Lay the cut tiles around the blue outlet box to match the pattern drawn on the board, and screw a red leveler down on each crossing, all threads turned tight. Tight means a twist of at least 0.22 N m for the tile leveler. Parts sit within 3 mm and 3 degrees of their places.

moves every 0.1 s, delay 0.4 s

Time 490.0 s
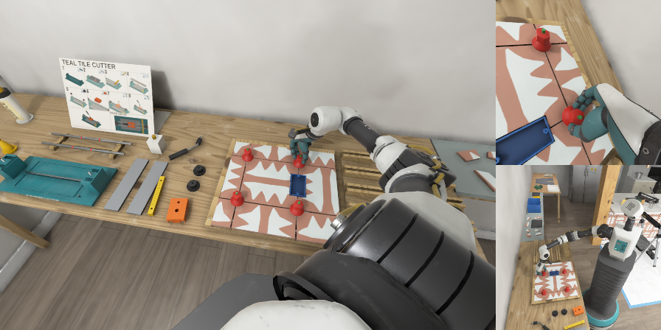C550 R549663396512596475458528586033t515522624i524569625m506569625r490543556l478542551e582589317 E460550

R498498496499450500500r500498503l501499504
R499498496500447500500r500499503l500500502
R499498496500445500500
R500498496500443500500r500501501
R500498496500442499500r500501501
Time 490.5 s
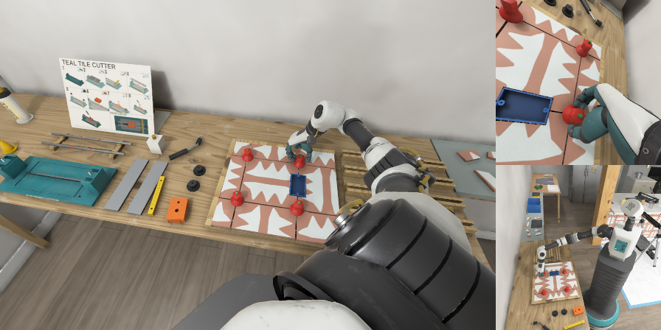C550 R550663396525596488412528539040t515520624i524574625m506574625r490540562l479539557e575593320 E460550

R501498496500440499500r500501501
R502497496500439499500
R503497496499437500500
R504497497499437499500
R504497498500438499500
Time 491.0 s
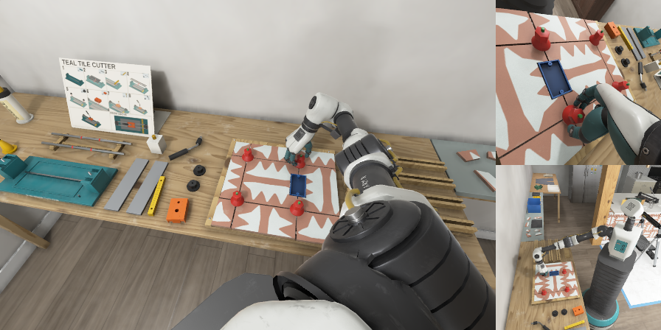C550 R550663396523596514417527451040t515520624i524574625m506574625r490540565l478539559e561591330 E460550

R504498498500438500500
R503498499500438500500
R503498500500438500500
R502498501500437500500
R502498501500437500500
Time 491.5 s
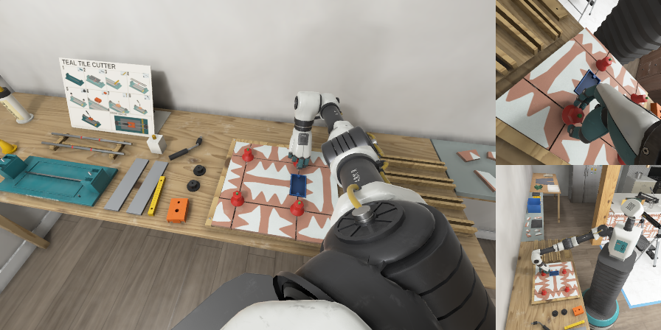C550 R550663395499596527503527404040t515520624i524574625m506574625r490540566l478539559e555590332 E460550

R500498501500437500500
R500498502500437500500
R499498502500437500500
R498498502500438500500
R498498501500437500500
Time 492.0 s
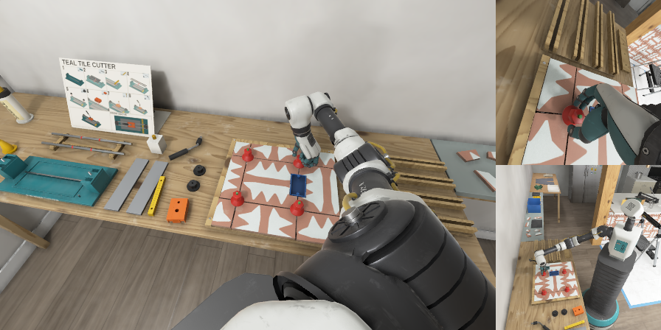C550 R550663396475596512586528458040t515520624i524574625m506574625r490540566l478539559e563595325 E460550

R497498500500444500500t500505500i500495500m501496501
R498498500500465500500
R499498500500487500500t500505500i500495500m500496500
Rt500504500i500495500m500494500
Rt500504500i500495500m500494500
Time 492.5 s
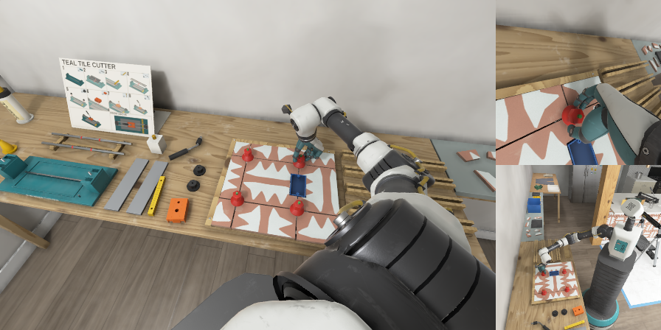C550 R550663396477596483577528557040t515520624i524574625m506574625r490540566l478539559e577592319 E460550

Rt500499500i500499500m500498500
R499499498500500500500t500504499i500498499m500498499
R499499498500501500500t501510498i499496499m500497498r500500498l501500498
R499499498500517500500t501515496i499493498m500494497r500500497
R500498497500540500500l501500497
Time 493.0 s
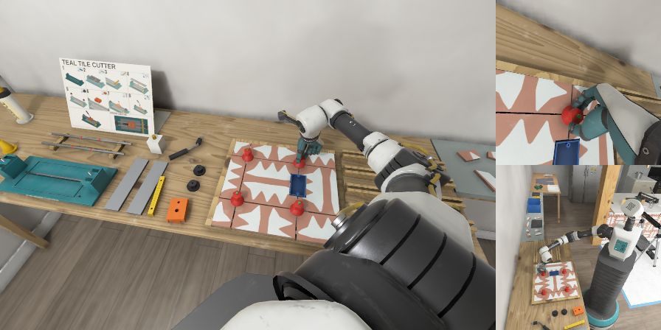C550 R550663396484596477556528578028t515525625i524567626m507568626r490540566l478539559e580590318 E460550

R501498497500557500500t502514496i499492498m499492497r500500497
R501498496500562500500t502513497r500500497l501500498
R500498496500562500500m499492498r500500497l500500498
R500498496500563500500t503514497m500493498r500500497l500500498
R499498496500563499500
R498498496500563499500r500501497l500501498
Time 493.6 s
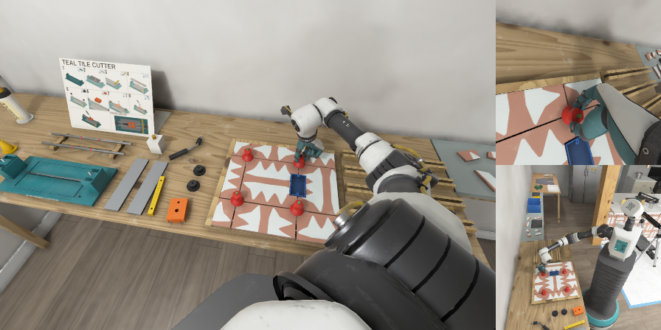C550 R550663396475596486585528545026t514527624i524566625m507568625r490540562l479539556e575593319 E460550

R498498497500563500500i499494499l500501498
R498498497501563500500t503510498i499495499m500496499l500501498
R498499498501563500500t504512497m500495498r499501499
R497499498501563500500t504513497i499493498m500494498l500501499
R497499498501563500500t504514496m500493498r499501499
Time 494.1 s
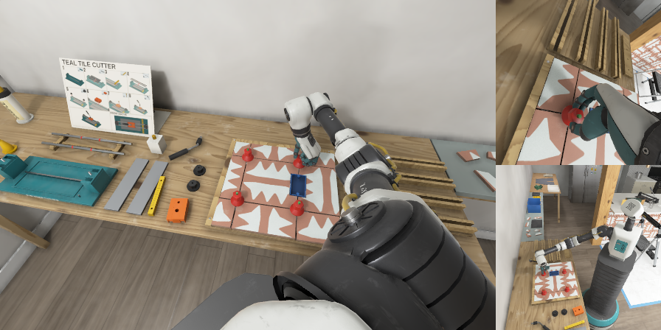C550 R550663395477596515580527446025t514527624i524566625m506567625r491540558l479540553e562595326 E460550

R498499499501563500500r500502499
R498498500500563500500
R499498500501563500500m500494498
R499499500501561499500
R500499500501559499500
